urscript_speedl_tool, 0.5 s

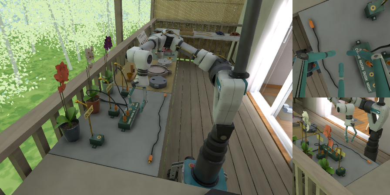R -20 576 773, -6 98 -18, -48 12 87, 34, tips 0 -24 199, 20 12 199, -21 12 199. Base. Camera 757, 2 54 84, 100 -4 0

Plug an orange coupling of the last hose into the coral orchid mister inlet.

speedl(in_tool([-0.015, -0.185, 0.105, 0.75, 0.21, 0.65]), a=5)
rq_move(205)
set_thumb([0.000, 0.000, 0.000])
set_index([0.000, 0.000, 0.000])
set_middle([0.000, 0.000, 0.000])
set_base([0.000, 0.000, 0.000])
